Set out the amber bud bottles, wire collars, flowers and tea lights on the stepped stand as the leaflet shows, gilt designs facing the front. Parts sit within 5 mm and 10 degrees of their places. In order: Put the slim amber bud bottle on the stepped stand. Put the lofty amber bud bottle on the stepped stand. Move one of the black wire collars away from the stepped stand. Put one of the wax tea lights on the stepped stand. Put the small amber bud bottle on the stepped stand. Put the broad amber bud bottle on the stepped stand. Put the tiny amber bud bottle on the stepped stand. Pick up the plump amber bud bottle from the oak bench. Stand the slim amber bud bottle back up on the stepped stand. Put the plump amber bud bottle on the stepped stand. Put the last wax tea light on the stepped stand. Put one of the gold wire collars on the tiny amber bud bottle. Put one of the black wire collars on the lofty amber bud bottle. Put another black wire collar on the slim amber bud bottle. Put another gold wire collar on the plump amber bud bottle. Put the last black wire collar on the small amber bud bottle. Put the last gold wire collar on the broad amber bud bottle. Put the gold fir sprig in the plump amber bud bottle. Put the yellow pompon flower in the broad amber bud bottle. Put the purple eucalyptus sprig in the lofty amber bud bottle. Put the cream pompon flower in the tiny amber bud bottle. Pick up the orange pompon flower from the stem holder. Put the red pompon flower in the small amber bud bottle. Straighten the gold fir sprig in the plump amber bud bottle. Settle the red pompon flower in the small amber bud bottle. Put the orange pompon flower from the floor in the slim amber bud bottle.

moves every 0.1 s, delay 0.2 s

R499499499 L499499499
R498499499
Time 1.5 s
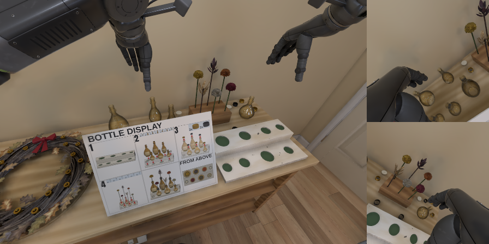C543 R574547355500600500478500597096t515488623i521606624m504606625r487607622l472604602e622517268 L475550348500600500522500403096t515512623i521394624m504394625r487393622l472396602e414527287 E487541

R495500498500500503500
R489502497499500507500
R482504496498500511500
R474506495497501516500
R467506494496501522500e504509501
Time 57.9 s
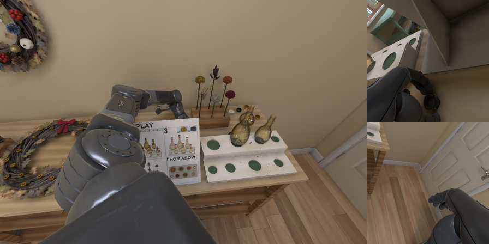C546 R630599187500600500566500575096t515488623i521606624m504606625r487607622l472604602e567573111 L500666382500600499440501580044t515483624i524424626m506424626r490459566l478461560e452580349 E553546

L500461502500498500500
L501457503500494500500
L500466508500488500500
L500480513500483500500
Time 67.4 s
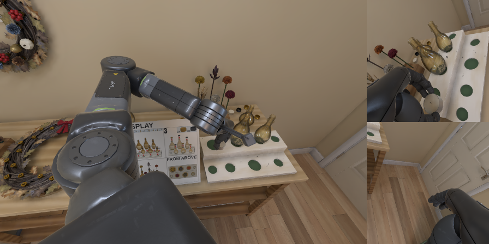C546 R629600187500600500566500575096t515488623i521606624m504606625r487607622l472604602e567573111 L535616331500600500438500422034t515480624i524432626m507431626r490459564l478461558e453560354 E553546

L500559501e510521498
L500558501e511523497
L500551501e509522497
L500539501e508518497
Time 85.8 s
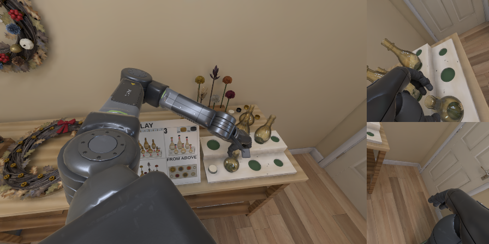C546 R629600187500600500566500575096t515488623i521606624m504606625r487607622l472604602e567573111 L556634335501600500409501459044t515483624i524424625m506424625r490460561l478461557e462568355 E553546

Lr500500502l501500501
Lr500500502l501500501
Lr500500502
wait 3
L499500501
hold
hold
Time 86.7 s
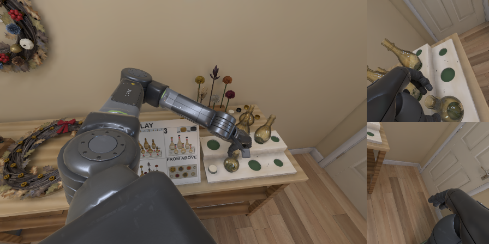C546 R629600187500600500566500575096t515488623i521606624m504606625r487607622l472604602e567573111 L556634335501600500409501459044t515483625i523424625m507424625r490460566l479461560e462568355 E553546

hold
L500488500
L500475500
L500462501
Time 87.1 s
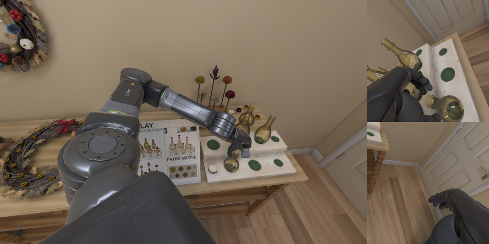C546 R629600187500600500566500575096t515488623i521606624m504606625r487607622l472604602e567573111 L556634335501600500409501459044t515483625i523424625m507424625r490460566l479461560e461568355 E553546

L498455503
L492449510500502501500e484475501
L486448517500504501500
L481448524500504500500
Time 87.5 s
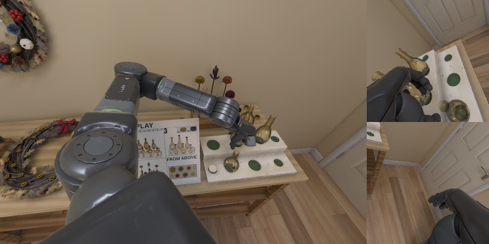C546 R629600187500600500566500575096t515488623i521606624m504606625r487607622l472604602e567573111 L555618335501600501409501459044t515483625i523424625m507424625r490460566l479461560e460563355 E553546

L479451526499504500500
L478452528499504501500
L478452529499505501500
L478453528500505501500
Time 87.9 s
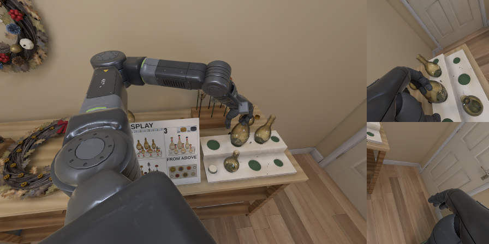C546 R629600187500600500566500575096t515488623i521606624m504606625r487607622l472604602e567573111 L547598344501600500407501464044t515483625i523424625m507424625r490460566l479461560e449554353 E553546

L478452529500505500500
L478452528500505500500
L479455526500504501500
L483464521500503501500
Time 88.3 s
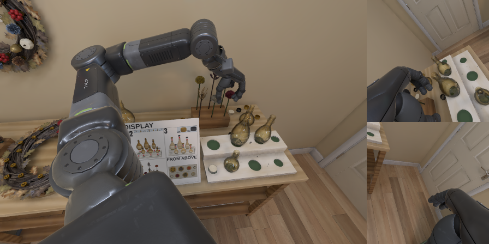C546 R629600187500600500566500575096t515488623i521606624m504606625r487607622l472604602e567573111 L538578356500600500404500471044t515483625i523424625m507424625r490460566l479461560e440551350 E553546

L489475515500502500500
L495487509
L499495504500501501500
hold
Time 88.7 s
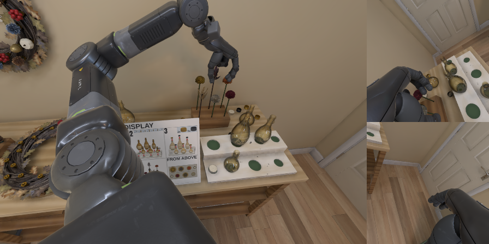C546 R629600187500600500566500575096t515488623i521606624m504606625r487607622l472604602e567573111 L532565363500600500403500475044t515483625i523424625m507424625r490460566l479461560e438549349 E553546

hold
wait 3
L502500501
hold
hold
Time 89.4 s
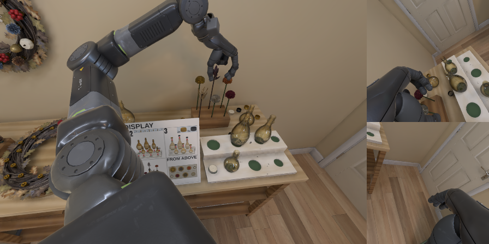C546 R629600187500600500566500575096t515488623i521606624m504606625r487607622l472604602e567573111 L532564364499600500403499475044t515483625i523424625m507424625r490460566l479461560e439549349 E553546

hold
B501499501
B506495511
B516489528
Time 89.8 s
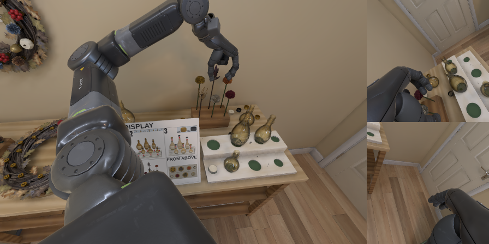C546 R629600187500600500566500575096t515488623i521606624m504606625r487607622l472604602e567573111 L532565364499600500403499475044t515483625i523424625m507424625r490460566l479461560e439549350 E553546

B527481546
B534476557
B536475561
B534477557
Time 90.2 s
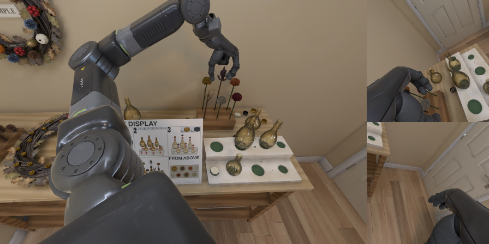C546 R631599187501600500566500575096t515488623i521606624m504606625r487607622l472604602e565573110 L533564364500600500403500475044t515483625i523424625m507424625r490460566l479461560e442548351 E553546

B525482542
B513490524
hold
hold
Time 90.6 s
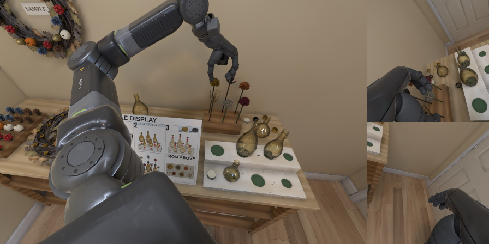C546 R629601187499600500566501575096t515488623i521606624m504606625r487607622l472604602e562573111 L531565364499600500403499475044t515483625i523424625m507424625r490460566l479461560e436549350 E553546

L496498499500500499500
L503499499
hold
hold
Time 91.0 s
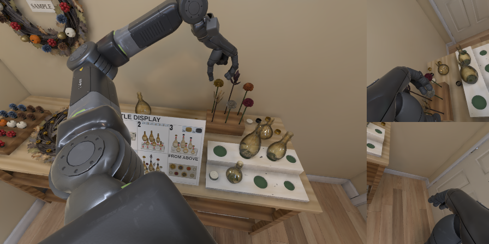C546 R630599187501600500566500575096t515488623i521606624m504606625r487607622l472604602e568573111 L532564364500600500403500475044t515483625i523424625m507424625r490460566l479461560e440549349 E553546

hold
hold
hold
hold
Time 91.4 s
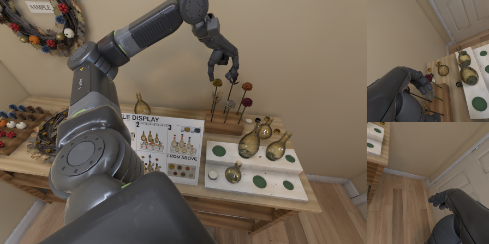C546 R629600187500600500566500575096t515488623i521606624m504606625r487607622l472604602e566573111 L532565364500600500403500475044t515483625i523424625m507424625r490460566l479461560e438549350 E553546

L494503505500496500500t500502500i500498501m500498501
L488506509500491500500
L479510515500485500500m500498500
L474512518500482500500
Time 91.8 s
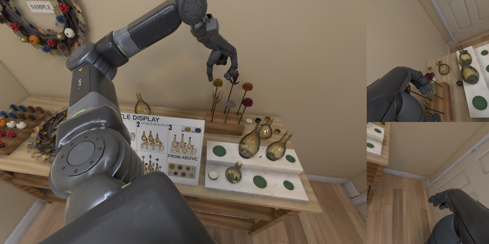C546 R629600187500600500566500575096t515488623i521606624m504606625r487607622l472604602e567573111 L530565365500600500404500472046t515483625i523422625m507423625r490460566l479461560e438549349 E553546

L471514520500480500500
L471514519500480500500
L472514519500480500500
L472514520500480501500
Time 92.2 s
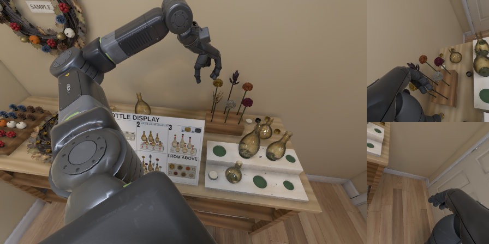C546 R630600187500600500566500575096t515488623i521606624m504606625r487607622l472604602e567573111 L520570372500600500414500448048t515484625i523422626m507421625r490460566l479461560e429551345 E553546

L472514520500480501500
L472513520500480500500
L472513520500480500500
L472513519500480500500
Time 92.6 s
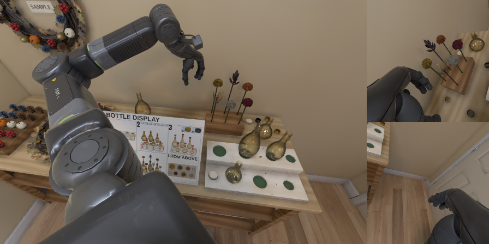C546 R630600187500600500566500575096t515488623i521606624m504606625r487607622l472604602e567573111 L508576379500600500432500427048t515484625i523422626m507421625r490460566l479461560e421552339 E553546

L472514519500480501500
L472514520500480501500
L472514520500480501500e491503493
L472514520501480500500
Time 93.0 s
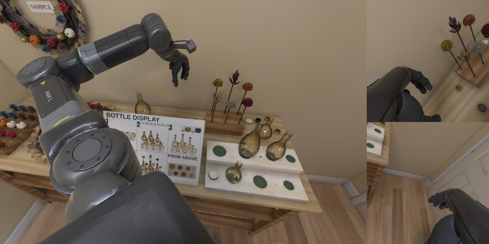C546 R630599187500600500566500575096t515488623i521606624m504606625r487607622l472604602e567573111 L496582387500600499456500410048t515484625i523422626m507421625r490460566l479461560e416552335 E553546

L472514520501480500500
L472513519500480500500
L472514519500480501500
L472513520500480501500
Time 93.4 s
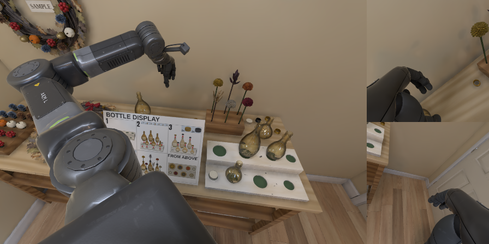C546 R630599187500600500566500575096t515488623i521606624m504606625r487607622l472604602e567573111 L484587395500600500482500402048t515484625i523422626m507421625r490460566l479461560e413552332 E553546

L472514520500481501500
L472514519500480500500
L472514519500480500500
L472513519500480500500
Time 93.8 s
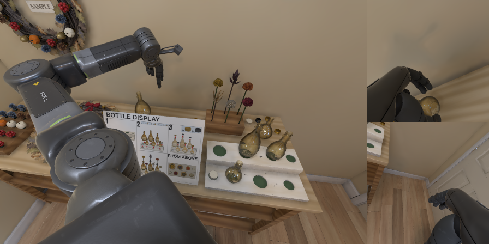C546 R630599187500600500566500575096t515488623i521606624m504606625r487607622l472604602e567573111 L472593403500600500510500400048t515484625i523422626m507421625r490460566l479461560e412552331 E553546

L473513519500481501500
L473513519501480501500
L473513520501480501500
L473513519500480500500
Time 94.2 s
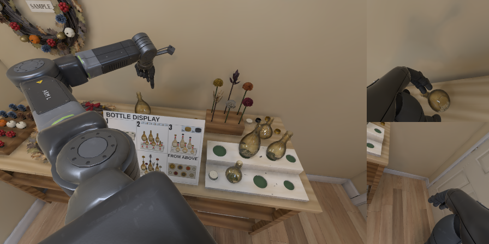C546 R630599187500600500566500575096t515488623i521606624m504606625r487607622l472604602e567573111 L460599411500600499537499407048t515484625i523422626m507421625r490460566l479461560e413551332 E553546

L472513519500480500500
L472513519500480501500
L473513519500481501500
L475513518501482500500
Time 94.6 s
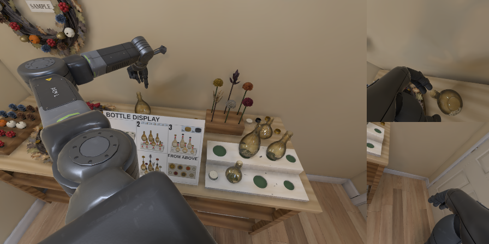C546 R630599187500600500566500575096t515488623i521606624m504606625r487607622l472604602e567573111 L448604418501600499562499422048t515484625i523422626m507421625r490460566l479461560e416552335 E553546

L481515513501486500500
L489515508500492501500
L496509503500497501500
hold
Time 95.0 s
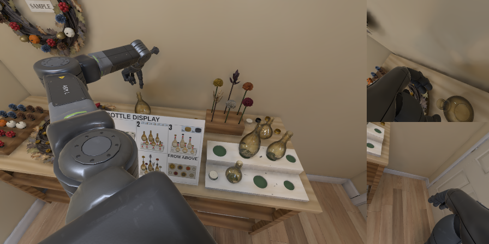C546 R630599187500600500566500575096t515488623i521606624m504606625r487607622l472604602e567573111 L439611425501600500578499438048t515484625i523422626m507421625r490460566l479461560e421553339 E553546

hold
hold
hold
hold
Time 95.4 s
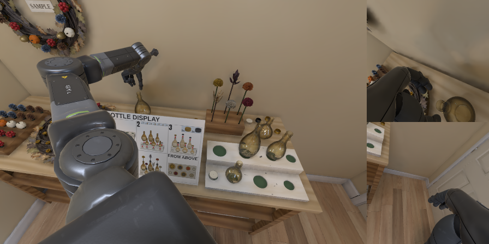C546 R630599187500600500566500575096t515488623i521606624m504606625r487607622l472604602e567573111 L438612425500600500579500439048t515484625i523422626m507421625r490460566l479461560e422553340 E553546

L502499500
hold
hold
L502499500
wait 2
L502509500500499500500
L502518500
L502525501
L501525501t500498499i500503499m500503500
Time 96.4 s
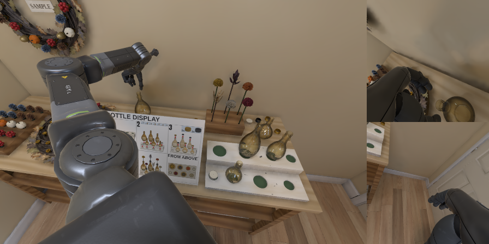C546 R630599187500600500566500575096t515488623i521606624m504606625r487607622l472604602e567573111 L438613425500600500579500439048t515484625i523422626m507421625r490460566l479461560e422553340 E553546

L501526500t500495499m500502500
L501525500t500488498i500506499m499505499r500500498l500500498
L501524500t500498500i500501500m500501500r500500501l500501500
L502520500t500503501r500500501
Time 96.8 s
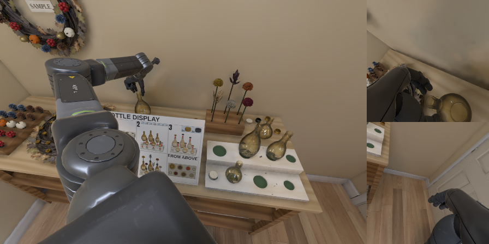C546 R630599187500600500566500575096t515488623i521606624m504606625r487607622l472604602e567573111 L438624425500600500580500440044t515482624i523424625m507423625r490460566l479461560e424554341 E553546

L502512500i500498501l500500501
hold
Lt500501500i500499500
Lt500496500i500503500m500502501
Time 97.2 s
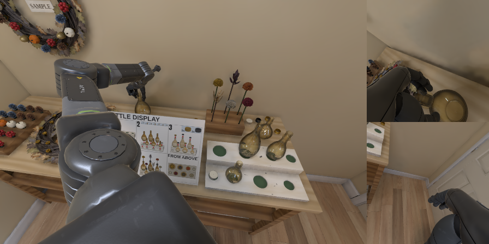C546 R630599187500600500566500575096t515488623i521606624m504606625r487607622l472604602e567573111 L438632425500600500580500440041t515481624i523425625m507424625r490460566l479462559e427556343 E553546

Lt500490500i500509500m500508501
Lt500487500i500512500m500512500
Lt500488500i500512500m500513500
Lt501491498i500505499m499506498r500500499l500500499
Lt502480493i499510497m499510496r500500497l500500498
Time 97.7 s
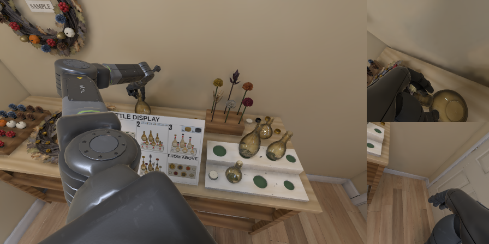C546 R630599187500600500566500575096t515488623i521606624m504606625r487607622l472604602e567573111 L438632425500600500580500440028t515474625i524432626m507431626r490460566l479461560e427556343 E553546

Lt503469486i498515494m499515492l501500497
Lt503469485i498516493m499516492r500500497
Lt502473488i498513495r500500497l501499497
Lt501481492i498508497m500512494r500500497
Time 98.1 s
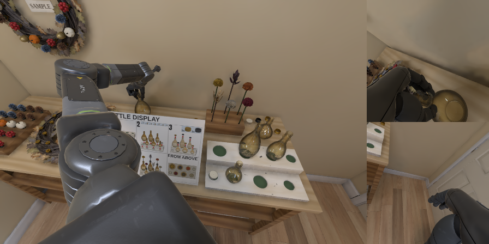C546 R630599187500600500566500575096t515488623i521606624m504606625r487607622l472604602e567573111 L438632425500600500580500439014t516466623i524438625m506436625r490460564l479461558e427556343 E553546

Lr500500497l500500498
Lt501482493i498507498m501512495r500500497l500500498
L502498499t501483494i498506498m500511496l500500498
L502496499i498507498r500499497l500499498
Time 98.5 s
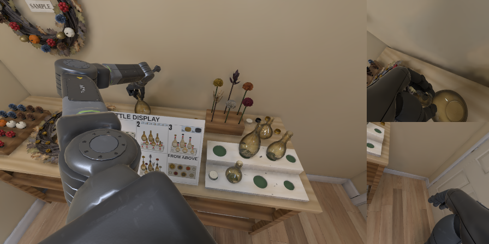C546 R630599187500600500566500575096t515488623i521606624m504606625r487607622l472604602e567573111 L438632425500600500580500439013t516466623i524440624m506436625r490460561l479460555e427556343 E553546

L504494497500501500500l500499498
L508492495m500511495
L513490491500502500500
L519487487500504500500t500482493i499508497r499499499l500499499
